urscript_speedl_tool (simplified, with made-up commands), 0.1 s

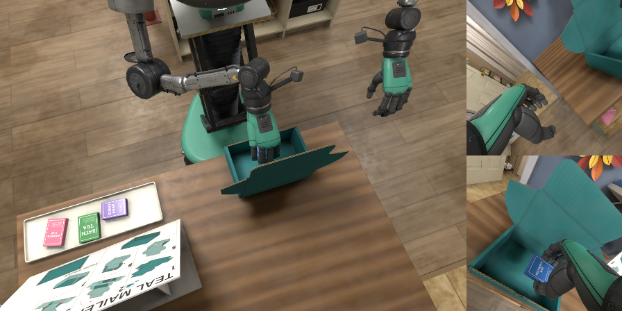R 93 678 294, -1 100 1, 31 2 -95, 44, tips 15 17 124, 21 76 125, 4 76 125, -12 75 122, -27 72 109. L 415 667 428, 0 100 -8, -15 8 99, 46, tips 15 -16 124, 21 -77 126, 4 -78 125, -12 -78 121, -27 -80 109. Base. Camera 1598, 1 93 37, 100 -1 0

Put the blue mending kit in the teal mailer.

right: speedl(in_tool([0.146, 0.003, 0.004, 0.00, 0.00, 0.00]), a=5)
right: rq_move(179)
right: set_thumb([0.000, 0.000, 0.000])
right: set_index([0.000, 0.000, 0.000])
right: set_middle([0.000, 0.000, 0.000])
right: set_ring([0.000, 0.000, 0.000])
right: set_little([0.000, 0.000, 0.000])
left: speedl(in_tool([0.000, 0.000, 0.000, 0.00, 0.00, 0.00]), a=5)
left: rq_move(132)
left: set_thumb([0.000, 0.000, 0.000])
left: set_index([0.000, 0.000, 0.000])
left: set_middle([0.000, 0.000, 0.000])
left: set_ring([0.000, 0.000, 0.000])
left: set_little([0.000, 0.000, 0.000])
set_base([0.000, 0.000, 0.00])
